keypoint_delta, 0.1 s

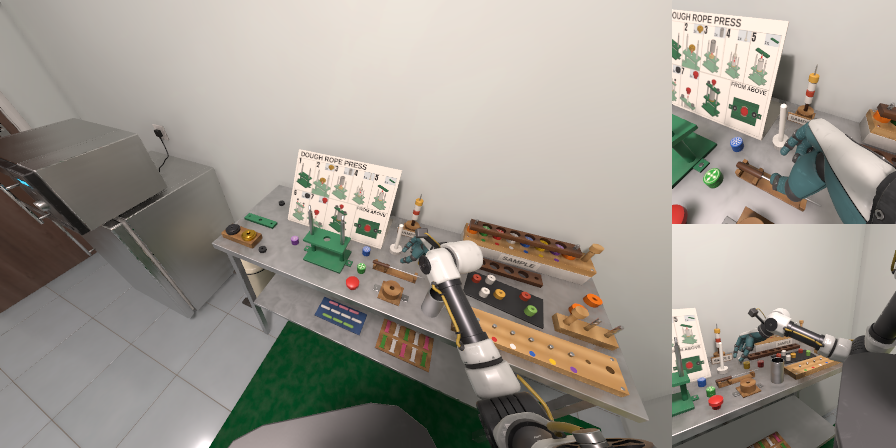R 221 591 505, -49 85 19, 33 -3 94, 17, tips 15 24 124, 15 69 125, 6 44 74, -10 40 66, -22 39 59. Base. Camera 688, 0 67 74, 100 0 0

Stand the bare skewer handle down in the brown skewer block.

R488524494483489510492490516t500499500i500500500m500500500r500500500l500500500 B500500500
